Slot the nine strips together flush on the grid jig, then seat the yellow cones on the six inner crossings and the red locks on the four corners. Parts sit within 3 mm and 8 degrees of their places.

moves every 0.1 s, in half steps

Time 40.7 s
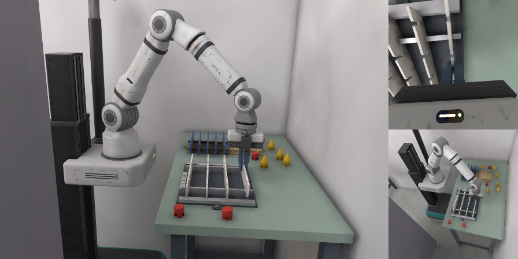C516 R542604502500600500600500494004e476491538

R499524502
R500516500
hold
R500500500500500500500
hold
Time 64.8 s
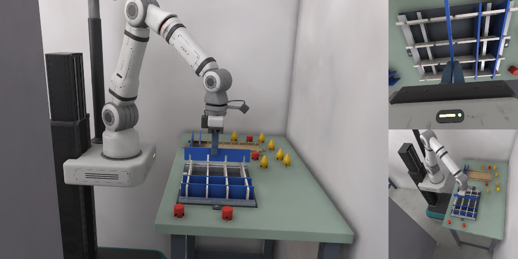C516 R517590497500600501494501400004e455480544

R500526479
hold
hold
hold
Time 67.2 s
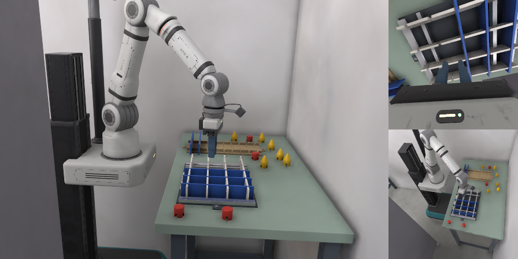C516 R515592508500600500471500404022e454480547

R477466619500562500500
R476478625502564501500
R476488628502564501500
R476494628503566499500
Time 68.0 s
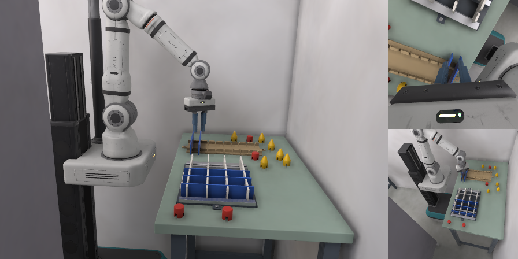C516 R505587560500600499406500466022e431475564

R475506629503564499500
R477512626503560499500
R479522611503544499500
R484532590503526499500
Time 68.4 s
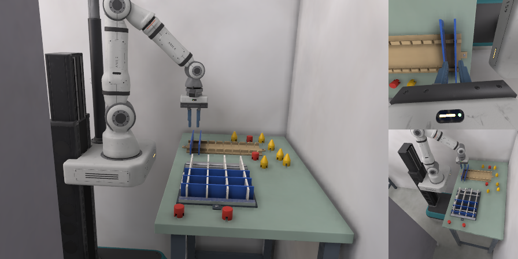C516 R500591584501600499400501502022e429475564

R490536557
R495534527502504501500
R499522509
hold
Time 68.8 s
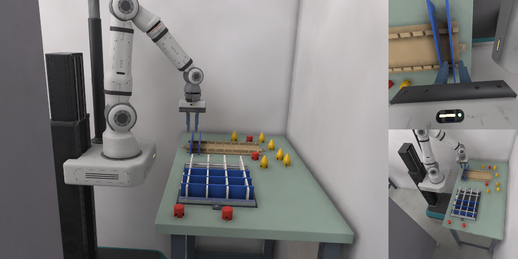C516 R499596589500600500400500506022e435475566

hold
hold
R502518489
R500538479
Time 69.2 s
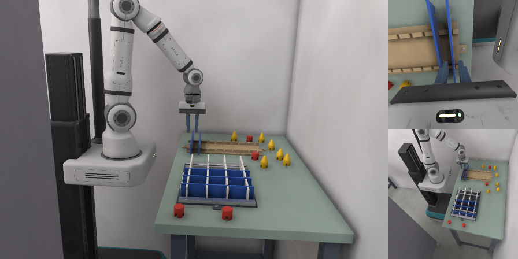C516 R499599588501600500400501506022e436475567

R500548484
R500544493
R498528499
R500512500
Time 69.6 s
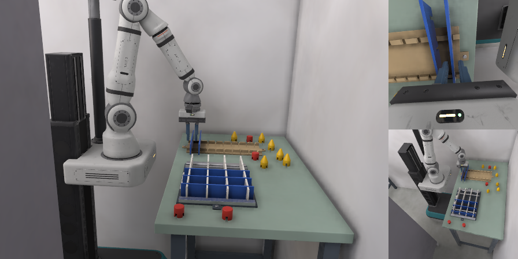C516 R499606586500600500400500506022e443476569

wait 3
R500498500
hold
R500498500
hold
hold
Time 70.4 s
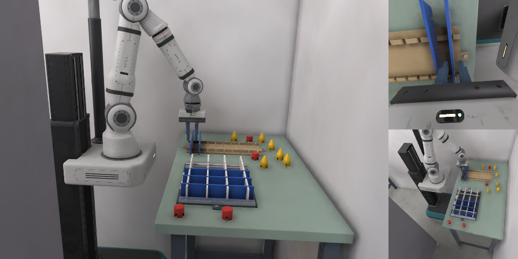C516 R499606586500600500400500506022e443476569

hold
R500498500500500500478
hold
R500500500
hold
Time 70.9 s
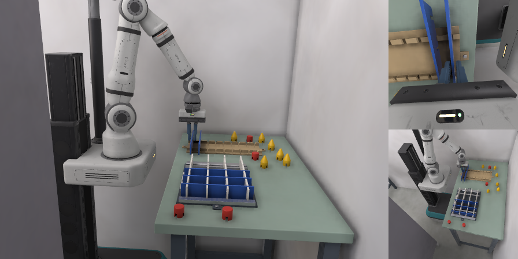C516 R499606586500600500400500506008e443476569

hold
hold
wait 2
R500490500
R500474500
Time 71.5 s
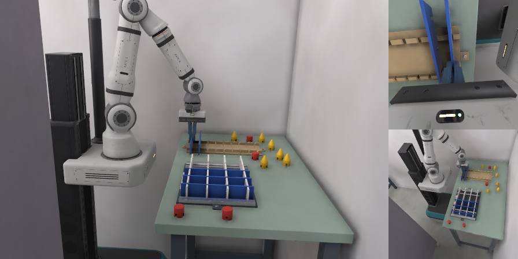C516 R499606586500600500400500506004e442476569

R501452494500496500500
R504432486500488500500
R509426466500474500500
R514434441500458500500
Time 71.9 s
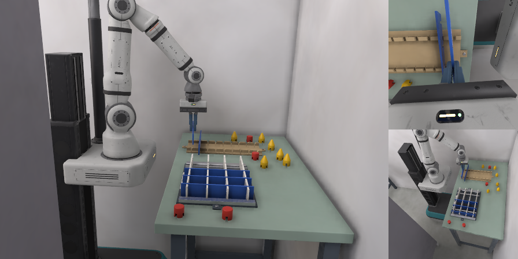C516 R500593583501600501400501496004e431475565

R521450417500444500500
R524464403499438502500
R526476397497436501500
R527488395497434501500
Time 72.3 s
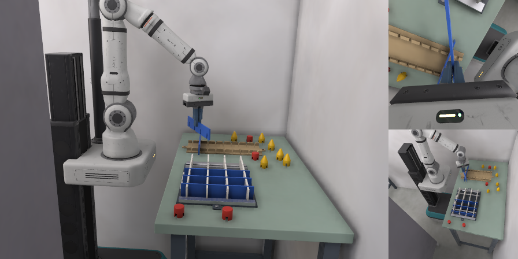C516 R505585564500600502411501455004e428475564

R526494392498434499500
R527498391498434499500
R527500391498434499500
R526502392497434501500
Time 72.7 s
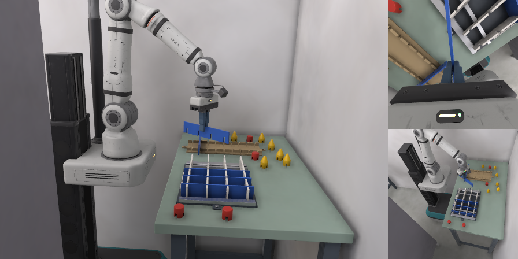C516 R510584542501600502441502419004e435475562

R526504392497434501500
R527508391498434499500
R526518397498442499500
R522530406498458499500
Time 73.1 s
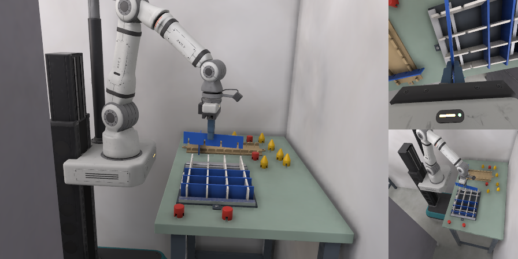C516 R516585520500600502483502402004e446477555

R516536428497476501500
R510536459497488501500
R505528484498496499500
hold
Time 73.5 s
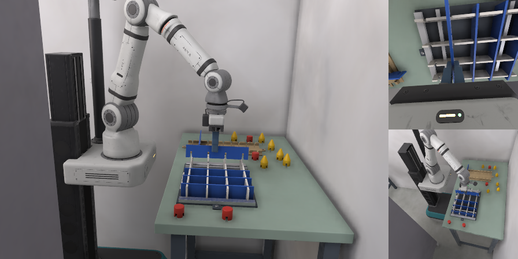C516 R518592511500600501494501400004e454479549

hold
R500500500
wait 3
R500500500
hold
hold
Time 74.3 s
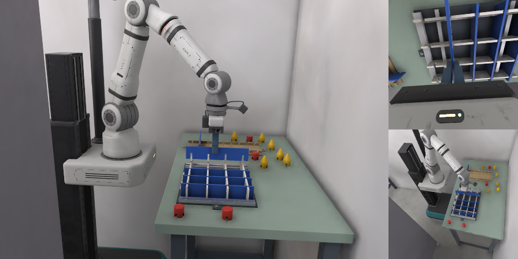C516 R518592510501600501494501400004e454479549

R500500500
hold
R500504500
R500520500
R500540500
R500548500
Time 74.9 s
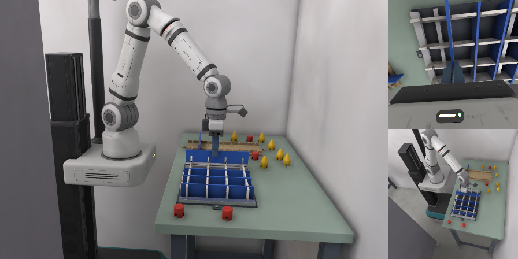C516 R518597510500600501494501400004e456480547

R500546500
R500538500
R500532500
R500520500
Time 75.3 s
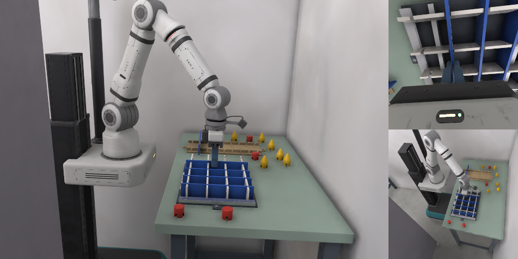C516 R519605510500600501494501400004e461482544

hold
hold
R500502500500500500518
hold
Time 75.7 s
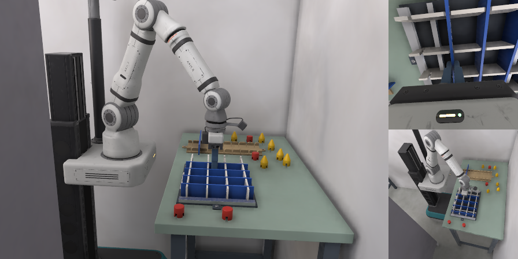C516 R519606510500600500494500400004e462483544

hold
hold
hold
hold
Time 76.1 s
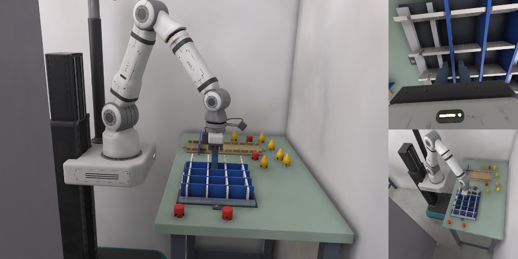C516 R519606510500600500494501400022e462483544

R500496500
R499484502
R498466503500504500500
R497448517500514500500
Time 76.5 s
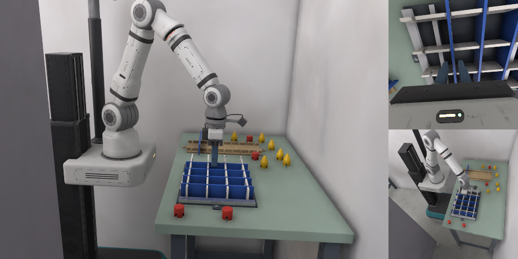C516 R518602511500600501492501400022e460482545

R495436536500526500500
R493440563500542500500
R488452583500556500500
R487468597500562500500
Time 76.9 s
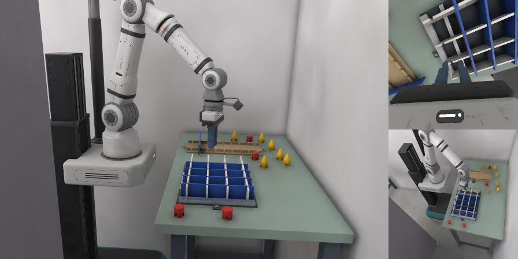C516 R516590525501600500460500408022e449478554

R486478603502562501500
R488486604503562499500
R487492606503564499500
R486496608502564501500
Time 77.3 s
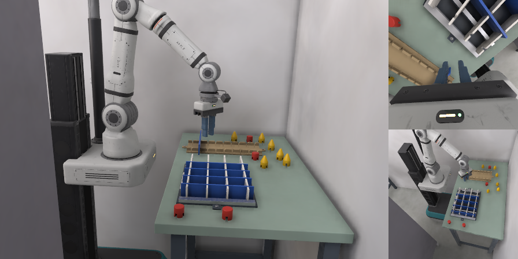C516 R513588547501600500424501435022e440476561

R486500608502564501500
R487500606502562501500
R487502606503562499500
R486506608501564498500
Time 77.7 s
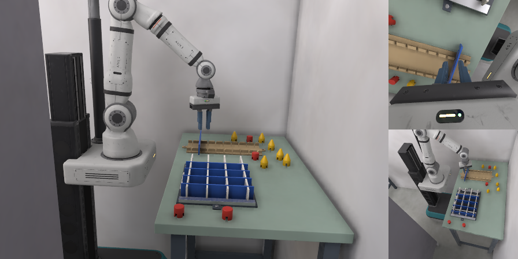C516 R510588569501600500403501475022e435475564

R486512608501560498500
R487522597502546501500
R490534580502530501500
R495538553502516501500
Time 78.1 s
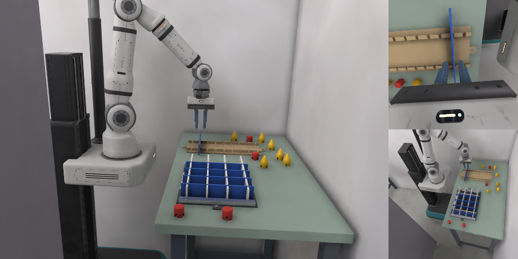C516 R508593587500600499400500505022e438475567

R498532527
R500518507503500499500
hold
hold
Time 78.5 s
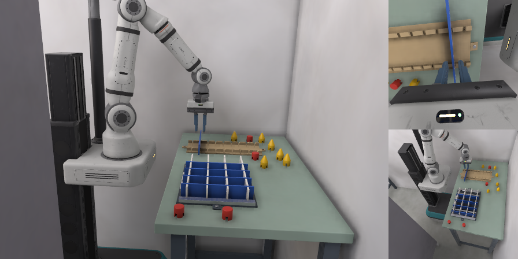C516 R508596589501600500400501506022e442476568

hold
R500520488
R500538479
R501548482
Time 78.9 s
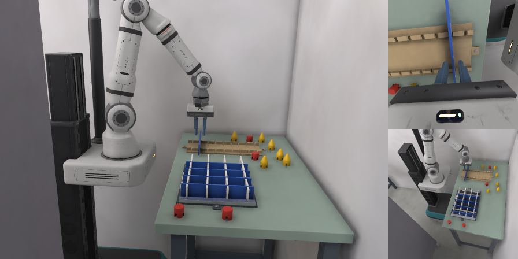C516 R508601586500600501400500506022e444476569

R501544494
R498530499
hold
hold
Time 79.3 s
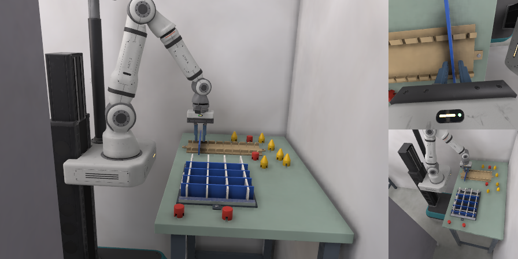C516 R508607586501600500400500506022e450477570

R500498500
R500500500500500500478
hold
R500498500
hold
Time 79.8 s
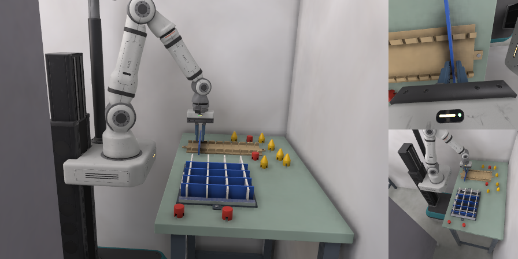C516 R508606586501600500400501506009e450477570

hold
R500500500
R500498500
R500484500
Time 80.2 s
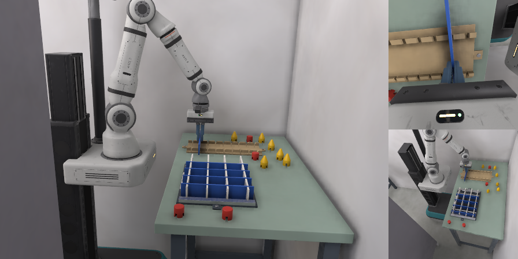C516 R508606586500600500400500506004e449477570

R501468498
R502446492500492500500
R504432481500480500500
R506436462500462500500
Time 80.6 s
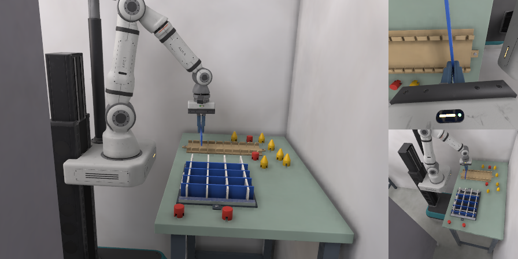C516 R508594583501600501400501496004e441476567

R510450443500448500500
R514466429499440502500
R515476423497438501500
R515484419497438501500
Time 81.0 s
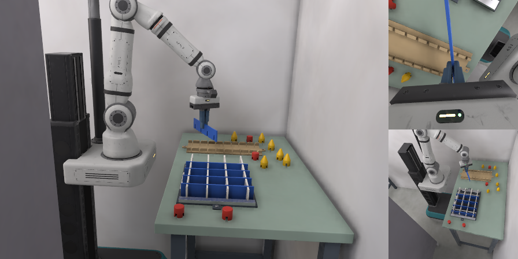C516 R511588569500600501411501455004e436475565

R514490418498436499500
R514496418500436500500
R514500418500436500500
R516500417497438501500
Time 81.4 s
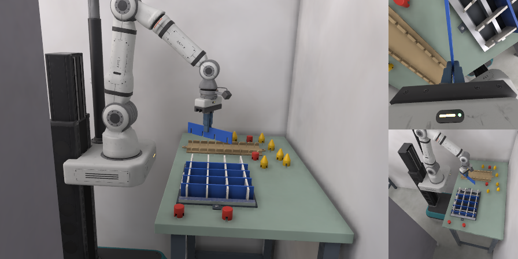C516 R514587551500600502440501420004e438475563

R516500417497438501500
R515504416498436499500
R515506416498438499500
R514514420498448499500
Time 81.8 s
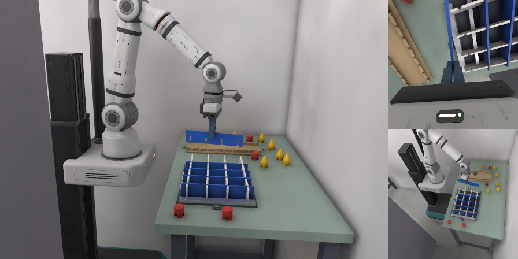C516 R517587536500600501476501403004e444476559

R512522428500462500500
R509528449500478500500
R505526473
R502516492
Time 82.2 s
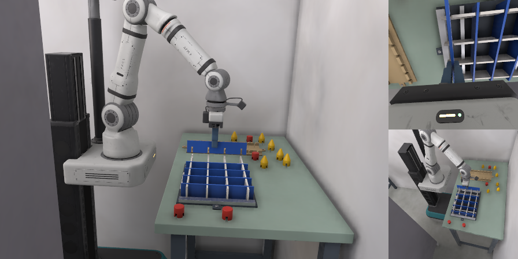C516 R519593525500600501494501400004e451478554

hold
hold
hold
hold
R500520500
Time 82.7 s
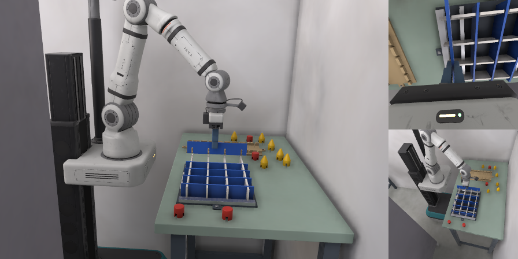C516 R519593525500600501494501400004e452478554

R500540500
R501550498
R500546500
R498540499
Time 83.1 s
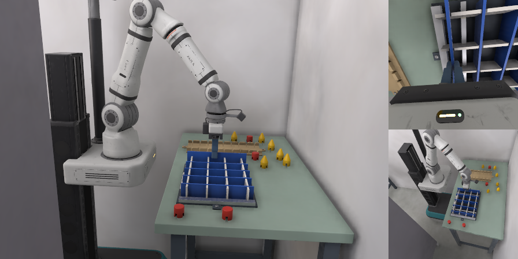C516 R519603525500600501494501400004e458480551

R500532500
R500518500
R500506500
hold
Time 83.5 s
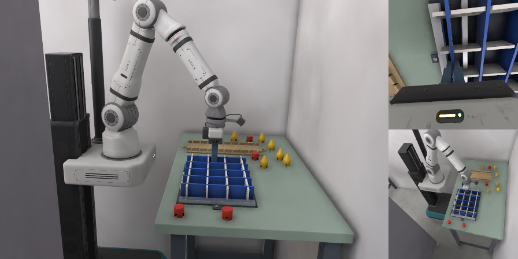C516 R519606525500600501494501400004e461481550

R500502500
R500502500498498499540
hold
R500502500500500500500
hold
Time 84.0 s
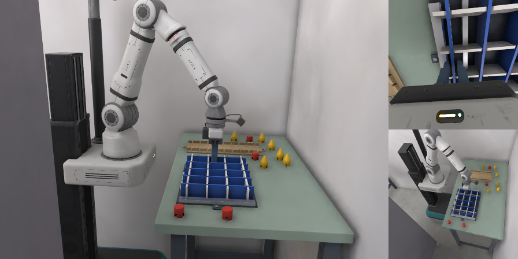C516 R519607525500600500494500400021e461481550

hold
hold
hold
hold
R500498500
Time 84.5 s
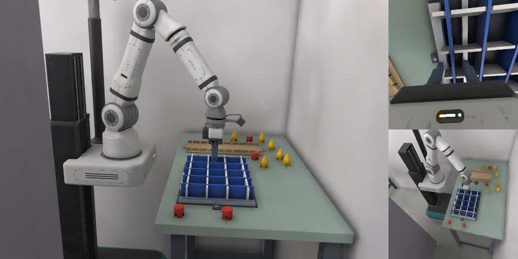C516 R519607525500600501494501400044e461481550

R502482501
R506466501
R526452504
R553450508
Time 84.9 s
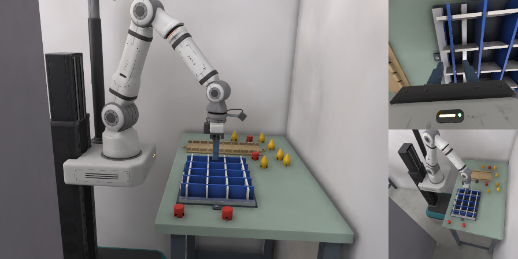C516 R521600525500600501494501400044e458480552

R587460514
R612476519
R627488521
R629498522
